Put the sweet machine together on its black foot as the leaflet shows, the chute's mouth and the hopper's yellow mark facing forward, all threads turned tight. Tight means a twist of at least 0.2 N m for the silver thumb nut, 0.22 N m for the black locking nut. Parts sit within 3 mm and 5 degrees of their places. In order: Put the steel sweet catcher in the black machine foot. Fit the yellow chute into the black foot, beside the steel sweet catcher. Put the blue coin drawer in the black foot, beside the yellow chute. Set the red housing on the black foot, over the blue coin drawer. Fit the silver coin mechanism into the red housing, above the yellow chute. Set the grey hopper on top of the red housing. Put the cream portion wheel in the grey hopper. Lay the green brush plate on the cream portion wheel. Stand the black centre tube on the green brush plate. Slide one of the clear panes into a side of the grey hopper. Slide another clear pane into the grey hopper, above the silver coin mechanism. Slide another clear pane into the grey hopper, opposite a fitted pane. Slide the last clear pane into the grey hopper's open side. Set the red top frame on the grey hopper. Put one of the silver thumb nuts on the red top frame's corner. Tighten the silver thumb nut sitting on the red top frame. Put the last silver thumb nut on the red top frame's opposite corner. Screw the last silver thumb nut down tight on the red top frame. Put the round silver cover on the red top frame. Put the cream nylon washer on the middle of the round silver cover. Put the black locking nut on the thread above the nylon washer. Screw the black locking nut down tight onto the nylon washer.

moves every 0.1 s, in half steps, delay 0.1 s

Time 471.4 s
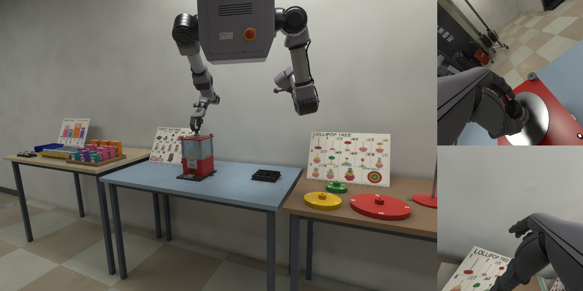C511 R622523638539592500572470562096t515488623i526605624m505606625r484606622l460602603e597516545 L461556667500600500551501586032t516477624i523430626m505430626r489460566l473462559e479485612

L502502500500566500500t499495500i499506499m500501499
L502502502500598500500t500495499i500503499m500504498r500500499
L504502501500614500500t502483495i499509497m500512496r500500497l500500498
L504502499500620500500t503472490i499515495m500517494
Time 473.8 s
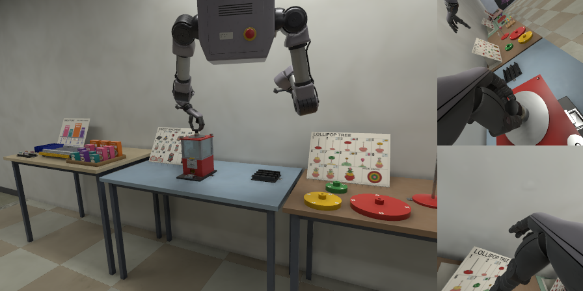C511 R622523637539592500572469562096t515488623i526605624m505606625r484606622l460602603e597516545 L461556667500600501410500544027t516475624i522433625m505433625r488458556l472461551e455494605

L500502502498562502500
L500500500500558500500
L500500500500538500500
hold
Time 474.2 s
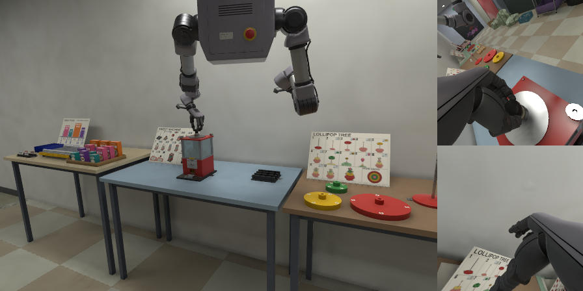C511 R622523637539592500572469562096t515488623i526605624m505606625r484606622l460602603e597516545 L461556667501600500438500578027t516475624i522433626m505433625r488458556l472461551e462483615

hold
hold
Lt500484496i499508498m500508497
L502502500500494502500t500499500i500501500m500501500
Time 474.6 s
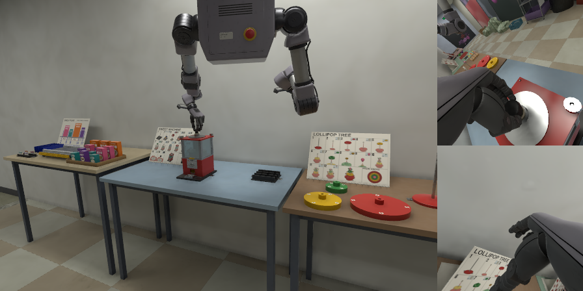C511 R622523637539592500572470562096t515488623i526605624m505606625r484606622l460602603e597516545 L461556667500600500438500579028t516476624i522433626m505433625r488458556l472461551e463482615

L502502500500480500500t500501500i500499500m500499500
L500502500500460500500
L500502500502430500500t500500499i500499500m500499500
L500502500502402500500m500499500
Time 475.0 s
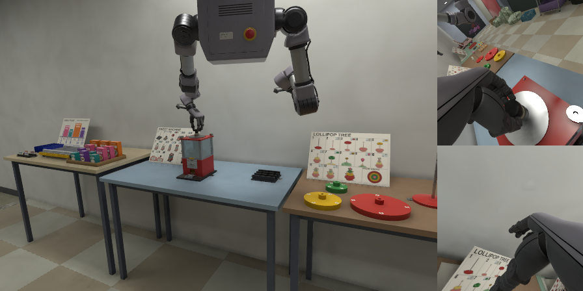C511 R623523638539592500572470562096t515488623i526605624m505606625r484606622l460602603e597516545 L461556667499600500418499558031t516477624i522431626m505431626r488458556l472461551e458491608

L500500498500388498500t500504500i500496500m500495500
L500500498500384498500t500506500i501493499m500492499r500501505l500501504
L502500500502388498500t500504500m500494499r500502506
L502500498502386498500i500497500m500498500r500502506l500500506
